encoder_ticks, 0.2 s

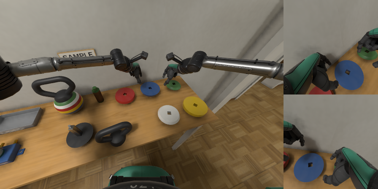R joints 102 51 -108 100 65 -41 71, 592 -138 117, 1 34 -94, 100 -4 0, 37, tips 15 11 124, 15 83 125, 6 44 74, -10 40 66, -22 39 60. L joints 98 33 -102 92 61 -46 78, 598 9 119, -2 -34 -94, -100 4 0, 37, tips 15 -11 124, 15 -83 125, 6 -44 74, -10 -40 66, -21 -39 60. Torso joints 245. Base. Head 0 41. Camera 136 0 494, 66 0 -75, 0 -100 0
3214,2634,823,3187,2786,1585,2860,37,15,11,124,15,83,125,6,44,74,-10,40,66,-22,39,60,3167,2420,886,3095,2744,1526,2938,37,15,-11,124,15,-83,125,6,-44,74,-10,-40,66,-21,-39,60,245,0,0,2048,2049,2519

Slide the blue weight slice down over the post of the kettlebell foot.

3168,2608,814,3145,2743,1626,2880,37,15,11,124,16,83,126,6,43,74,-10,41,66,-21,38,59,3133,2398,863,3051,2711,1570,2951,38,15,-11,125,15,-83,125,6,-44,74,-10,-41,66,-21,-39,60,244,0,0,2048,2048,2519
